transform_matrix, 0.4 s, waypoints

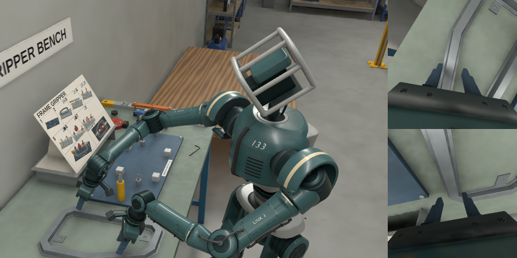R 585 -371 60, 29 -25 -92, 65 76 0, 46. L 527 -101 62, 37 -14 -92, -37 -93 0, 46. Base. Camera 786 801 1086, -43 -74 -51, -88 48 5
right matrix: -0.705 0.646 0.292 0.585 0.596 0.763 -0.251 -0.371 -0.385 -0.003 -0.923 0.060; gripper: 0.046
left matrix: 0.852 -0.370 0.371 0.527 -0.341 -0.929 -0.143 -0.101 0.398 -0.005 -0.917 0.062; gripper: 0.046
base: 0.000 0.000 0.000

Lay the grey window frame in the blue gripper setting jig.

right matrix: -0.705 0.647 0.292 0.596 0.596 0.763 -0.252 -0.376 -0.385 -0.004 -0.923 0.018; gripper: 0.036
left matrix: 0.854 -0.364 0.372 0.539 -0.336 -0.932 -0.140 -0.103 0.397 -0.005 -0.918 0.017; gripper: 0.036
